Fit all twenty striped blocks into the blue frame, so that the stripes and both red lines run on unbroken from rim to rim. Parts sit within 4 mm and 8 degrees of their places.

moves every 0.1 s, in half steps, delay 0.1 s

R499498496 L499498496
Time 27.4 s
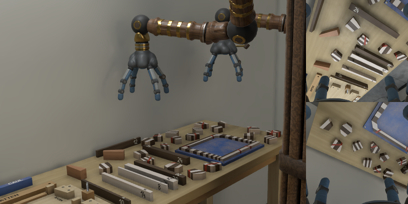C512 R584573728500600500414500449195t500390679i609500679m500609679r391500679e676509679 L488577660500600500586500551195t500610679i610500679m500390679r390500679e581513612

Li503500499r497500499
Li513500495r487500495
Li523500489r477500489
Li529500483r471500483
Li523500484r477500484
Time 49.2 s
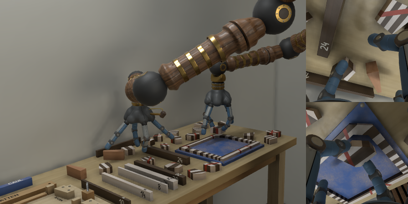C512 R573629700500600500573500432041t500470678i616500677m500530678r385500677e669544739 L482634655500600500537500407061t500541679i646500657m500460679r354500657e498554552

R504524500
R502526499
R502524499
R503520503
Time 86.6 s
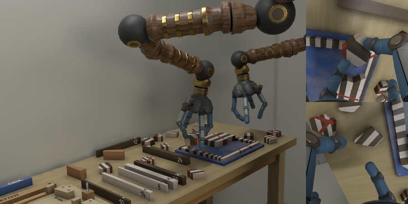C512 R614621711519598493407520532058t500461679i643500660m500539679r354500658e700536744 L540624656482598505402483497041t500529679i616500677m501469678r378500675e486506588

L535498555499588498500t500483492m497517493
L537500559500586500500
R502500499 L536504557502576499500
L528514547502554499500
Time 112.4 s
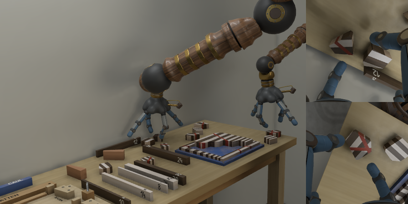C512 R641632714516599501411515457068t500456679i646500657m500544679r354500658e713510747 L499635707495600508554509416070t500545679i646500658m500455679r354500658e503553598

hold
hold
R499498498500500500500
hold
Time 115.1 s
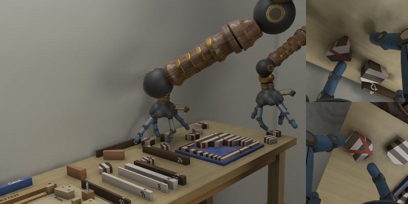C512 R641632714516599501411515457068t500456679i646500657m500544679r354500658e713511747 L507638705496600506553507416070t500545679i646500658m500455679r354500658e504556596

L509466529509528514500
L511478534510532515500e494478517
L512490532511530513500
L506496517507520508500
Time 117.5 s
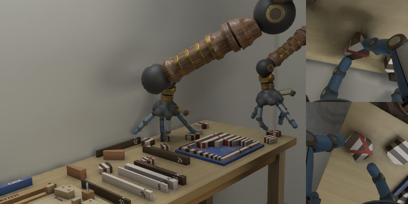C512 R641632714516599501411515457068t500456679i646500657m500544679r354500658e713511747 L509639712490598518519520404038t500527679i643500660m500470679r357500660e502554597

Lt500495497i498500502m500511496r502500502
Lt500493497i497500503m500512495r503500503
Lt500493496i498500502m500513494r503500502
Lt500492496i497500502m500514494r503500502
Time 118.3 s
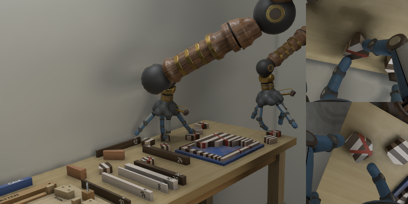C512 R641632714516599501411515457068t500456679i646500657m500544679r354500658e713511747 L509638712490598518519519404035t500526678i633500668m501471679r368500669e502553597

L509434490501502502500t500489495m499520490r505500503
L534430466501512502500t500488494i499500501m498521489r505500503
L563444440500524500500m498522489r506500503e478482459
L581470425498536501500i501500499r506500503e481488449
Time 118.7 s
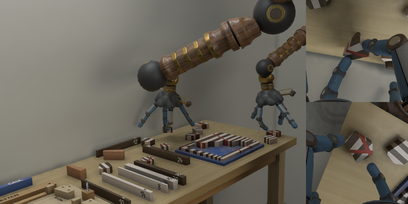C512 R641633714516599501411515457068t500456679i646500657m500544679r354500658e713511747 L514626708491598519513520403035t500526678i629500671m501471679r373500672e499550593

L587490419497542499500r505500503e487498447
L591500417497546499500i499500501r506500503e489500448
L590502415497548499500t500489495i496500502m499523488e491498452
L590502415497548499500e490494457
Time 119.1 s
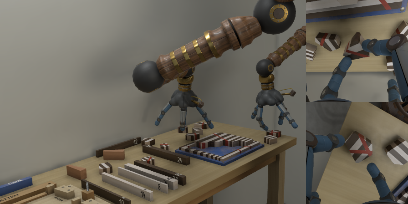C512 R641632714516599501411515457068t500456679i646500657m500544679r354500658e713511747 L536623688497598521476520405035t500526678i629500671m500471679r381500676e495548578

L589500418499546498500i497500502r503500501e492494462
L586502421499540498500i496500502r503500501e495496470
L580506428497532499500
L559516446497522499500i498500501
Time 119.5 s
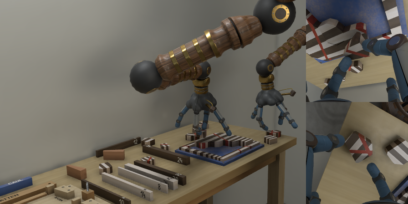C512 R641632714516599501411515457068t500456679i646500657m500544679r354500658e713511747 L554624671503598521449520416035t500526678i623500674m500471679r384500677e494548570

L535524468497512499500i498500501
L518516485i497500501
L507504495499502498500
hold
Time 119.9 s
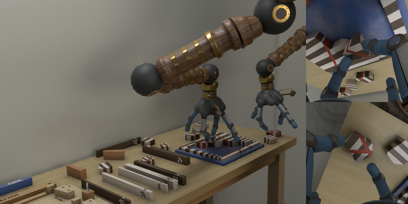C512 R641632714517599501411515457068t500456679i646500657m500544679r354500658e713511747 L559627667505598520445519419035t500526678i620500676m500471679r385500677e495549569

L499500498i497500501
Li496500501
hold
L499500498503500497500
L497504499505500492500
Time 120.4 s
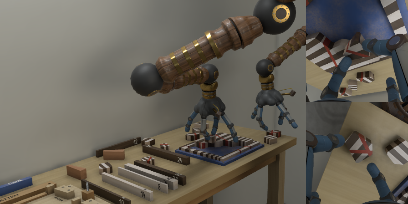C512 R641632714516599501411515457068t500456679i646500657m500544679r354500658e713511747 L559627667505598520445520419035t500526678i615500677m500471679r385500677e495550568

L495512498508500493500
L497520497505500496500
L501524497
L502526499
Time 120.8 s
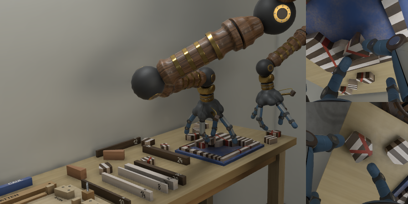C512 R641632714516599501411515457068t500456679i646500657m500544679r354500658e713511747 L558630667510597524446525420035t500526678i615500677m500471679r385500677e496552563

L500522500
L501514502
L499508503
hold
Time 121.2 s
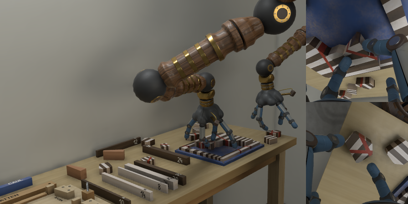C512 R641632714516599501411515457068t500456679i646500657m500544679r354500658e713511747 L558635668510597524446525420035t500526678i615500677m501472679r385500677e497554563

hold
hold
hold
R501524497t500503500m500497500 Lt500492496m498517491
R500544496t500505500m500495500e485530499 Lt500497499m499506497
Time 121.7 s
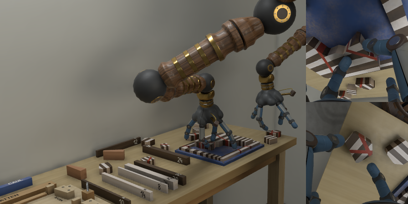C512 R641633714516599501411515457068t500456679i646500657m500544679r354500658e713511747 L558636668510597524446525420035t500526678i615500677m501472679r385500677e497554563

R498532494m500495500 Lt500501500m500499500
Rt500505500m500495500 Lt500501500m500498500
Rt500505500m500495500 Lt500502499m500497500
R501498497t500505500m500495500 L502496499t500502499m500496500
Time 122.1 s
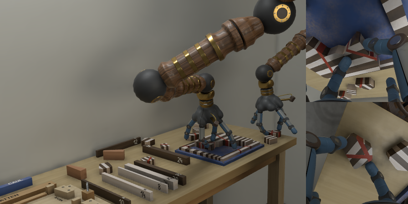C512 R641639713517599501411515457056t500462679i646500657m500538679r354500658e711515747 L558636668510597524446525420038t500528679i615500677m501471679r385500677e497554563

Rt500505500m500495500 L502494499t500506500i507500497m500493500r493500497
Rt500505500m500499500 L501490497t500507501i516500492m500493500r483500491
Rt500505500 L501476497i522500488m499495500r480500488
Rt500502500 L496460495500498500500i520500488m499498500r481500487
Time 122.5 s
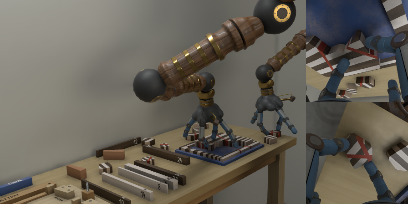C512 R641639713517599501411515457049t500467679i646500657m500536680r354500658e711515747 L558634668510597524446525420051t500535679i625500672m501464679r374500672e497553563

R499496498t500505498i498500502m500489496r502500501 L474452482500490500500i515500489r485500489
R499490498t500509495i494500505m500481492r506500505 L444452470500478500500i509500492r490500492
R499462496t500514493i493500506m500476489r508500506 L417468454498464501500r493500495e495478427
R492432490500496500500t500515492i492500506m501478490r508500506 L400488443496450501500i503500497e505490415
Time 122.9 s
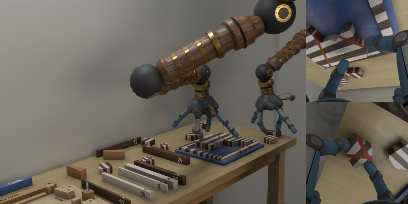C512 R641635713516599501411515457047t500467679i642500661m499533678r359500662e712513748 L546624662505597524460524412053t500536679i644500659m500463679r356500659e495548552

R462430467500476500500t500517492i492500506m501480491r508500506 L395498441498440501500e519504412
R428448443500452500500i492500506r508500505 L395500441497432503500i501500499e524512421
R409472431499432498500t500516492i492500505m502480491r508500505 L393500441496430501500e525512435
R405490428499422498500i492500505r508500505 L394500443496430501500
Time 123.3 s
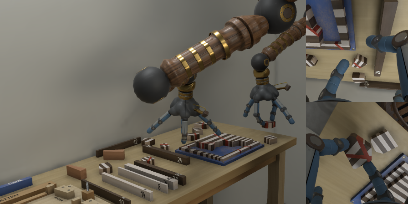C512 R630624705515599505425515436047t500467679i634500667m499533678r368500668e701506749 L526623650494597523501523403053t500536679i645500658m500463679r354500658e498549537

R408498430500418500500i492500505r508500505e354498490 L394500445496432501500i501500500
R413500432501416502500i492500505r508500504e361490481 L396500444496438501500
R417498432501416502500i491500505m502481492r508500504 L403510446496448501500
R418498434500418500500r507500504 L416522452496460501500
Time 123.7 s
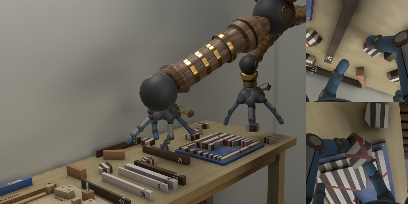C512 R607624688509599515487516402047t500467679i623500674m499533678r378500674e661505746 L499625637485598514551520416053t500536679i647500657m500463679r354500658e505552523

R414498434500418500500 L449536472499476503500
R411500433499418503500t500517492i497500501r504500502e393488454 L482542492499490503500
R412502434499428503500e401488451 L500526500
R420504438499442503500i497500501r502500501 L504506500
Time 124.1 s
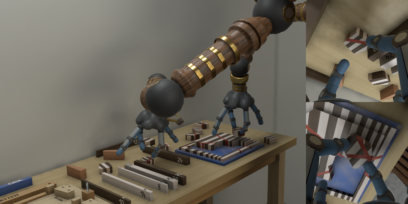C512 R586624673499598517545516412047t500467679i617500676m499533679r384500677e637502736 L491633633483598511561519423053t500536679i646500657m500463679r354500658e508556521

R442512453499462503500
R469518473501482502500
R490516489498494501500
R499504498498498501500
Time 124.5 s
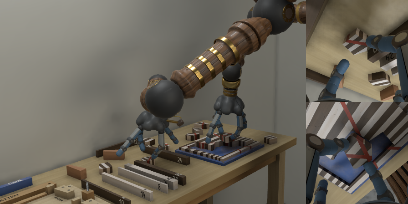C512 R577627666496598517561516423047t500467679i616500677m499533679r384500677e628504730 L491633633483598511560519423053t500536679i646500657m500463679r354500658e508556521

hold
hold
hold
hold
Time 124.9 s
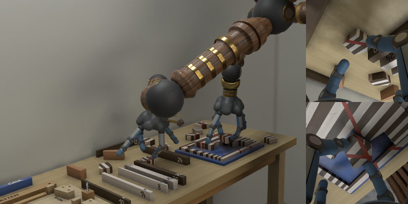C512 R577627666496599516562515423047t500467679i616500677m499533679r384500677e628505730 L491632633483598511560519423053t500536679i646500657m500463679r354500658e508556521

hold
L503498501
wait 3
R504502499503500503500
R504506499504498505500
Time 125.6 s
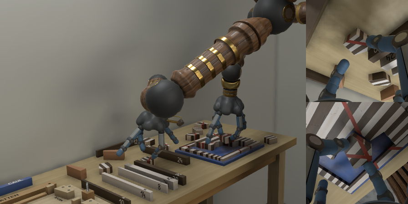C512 R577627666496599517561516423047t500467679i616500677m499533679r384500677e628505730 L491633633483598511560519423053t500536679i646500657m500463679r354500658e508556521

R506514498
R504522500
R504526500
R502526499
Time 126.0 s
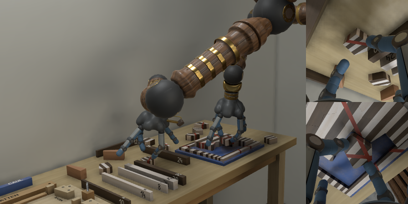C512 R577631666494598518562518423047t500467679i616500677m499533679r384500677e627509730 L491633633483598511560519423053t500536679i646500657m500463679r354500658e508556521

R501518502e494506496
R502508506e497500497
R502502506
hold
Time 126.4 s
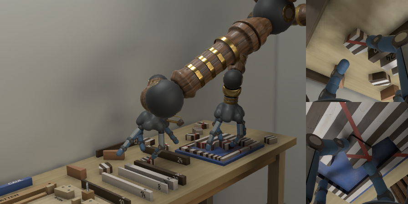C512 R577635667494598518562518424047t500467679i616500677m499533679r384500677e627510729 L491633633483598511560519423053t500536679i646500657m500463679r354500658e508556521

hold
Rm503481492
hold
Rt500509496m501490496 L503512501t500495500m500505500
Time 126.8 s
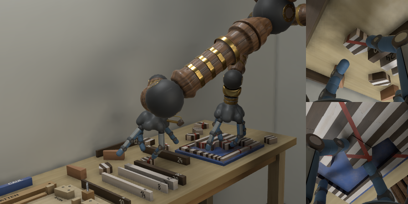C512 R577635667494598518562518423047t500467679i616500677m500534679r384500677e627510729 L491633633483598511560519423053t500536679i646500657m500463679r354500658e508556521

Rt500499500m499500500 L501536504
Rm499501500 L501538504t500495500m500505500
Rt500498500m500501500 L504518499t500495500m500505500
Rt500497500m500501499 Lt500495500m500505500
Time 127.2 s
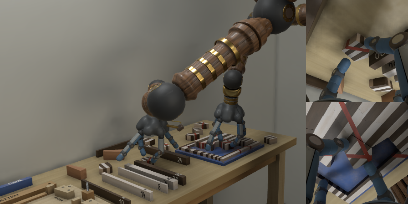C512 R577635667494598518562518423049t500467679i616500677m499536679r384500677e627510729 L491639633483598511560519422043t500531679i646500657m500468679r354500658e509559522

Rt500496500m500502499 Lt500495500m500502500
R504496499t500493500i512500494m501506499r487500494 Lt500498499m500504498
R504494499t500495500i517500491m501506500r481500489 Lt500495497i497500503m500509496r503500502
R502484499i517500490m501504501r481500489 Lt500495496i495500505m500510495r505500504
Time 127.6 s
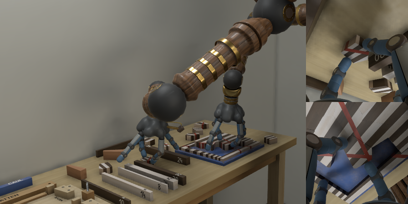C512 R577635667494598518562518423059t500461679i621500674m499539678r378500675e627509729 L491639633483598511560519423038t500528679i646500657m500470679r354500658e510559522

R502466499i516500489m500501501r485500490 Lt500492496i493500506m500512495r508500506
R501454519500506500500i514500489r487500490 L504496499t500492497i493500506m500513495r508500506
R499452554498518501500i511500491m500499500 L504494499i493500505r508500506
R497462591496536500500r495500495 L504474500t500495498i494500504m501511495r508500506e490488502
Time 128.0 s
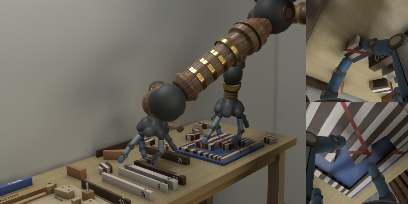C512 R576627670494598518559518421063t500459679i641500662m500542679r358500662e632503733 L491639633483598511560519423036t500526678i637500665m499470679r363500664e510559522

R492480618493552498500i503500497r495500496e570484540 L508438504500502500500i494500504r508500505e481472501
R493494631491564499500e573500537 L534426511500510500500i492500505r508500505e479470506
R492498633490574502500r497500497e574512532 L577438523500524500500t500494497i492500505m501512494r508500505e478478517
R493500631491578503500i501500500r496500496e570518527 L608462533500536500500t500492497i492500505m501514494r508500505e479490531
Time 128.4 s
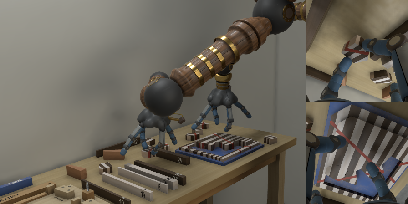C512 R575623693501599514528513405063t500459679i645500658m500541679r357500660e644501740 L494628634483598512558520421037t500527678i631500669m500471679r371500670e507554522

R493498631491580505500e564522523 L620482537500546500500t500491496i494500503m501516492r509500505e479496542
R494498632492580507500r497500497e556524518 L625496537499552498500t500490495i495500502m501519491e479498553
R494498632494576507500e547524512 L625500537499556498500t500488494m501521489r505500502e478498561
R494502628496568506500e535526508 L625500537500560500500t500487494i496500502m501523488r504500501e477496570
